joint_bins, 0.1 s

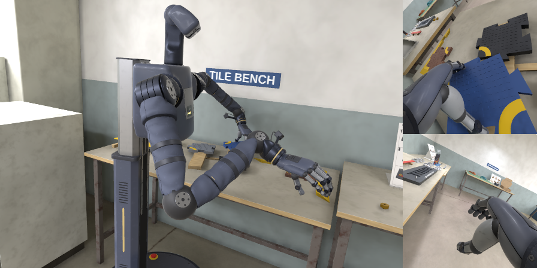R joints 23 28 -34 121 -15 -85 70, 575 -200 184, 50 2 -87, 76 -48 43, 70, tips 15 4 124, 21 89 125, 4 89 126, -12 89 121, -28 91 108. L joints 53 98 -94 77 153 -57 -105, 313 583 68, -3 -5 -100, -62 78 -2, 96, tips 16 28 114, 21 -118 117, 4 -121 116, -12 -125 109, -28 -111 97. Torso joints 690. Base. Camera 380 -1031 530, -19 95 -24, 98 21 6

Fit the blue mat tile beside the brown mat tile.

128 128 128 128 128 128 128 185 128 128 128 128 128 128 128 128 128 128 128 128 128 128 128 127 129 129 132 129 138 139 255 128 128 128 128 128 128 128 128 128 128 128 128 128 128 128 128 128 128 128
